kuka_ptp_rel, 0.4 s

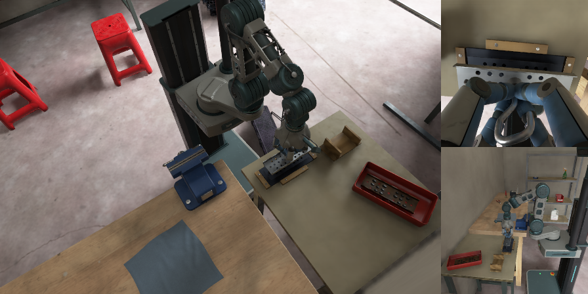R joints -22 24 -13 137 0 56 132, 447 53 972, 0 0 -100, -70 -71 0, 4, tips 0 -11 157, 11 0 157, 0 12 157, -12 0 158. Torso joints 589. Base. Camera 777 -375 1874, -47 24 -85, 58 81 -10

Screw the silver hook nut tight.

PTP_REL {A1 5.53, A2 -9.47, A3 -1.10, A4 1.03, A5 0.18, A6 0.16, A7 -24.99}
GRIP(36.8)
SET_thumb({thumb_x 0.0, thumb_y -16.1, thumb_z 0.5})
SET_index({index_x 17.1, index_y 0.0, index_z 0.5})
SET_middle({middle_x 0.0, middle_y 16.7, middle_z 0.4})
SET_ring({ring_x -15.3, ring_y 0.0, ring_z -0.1})
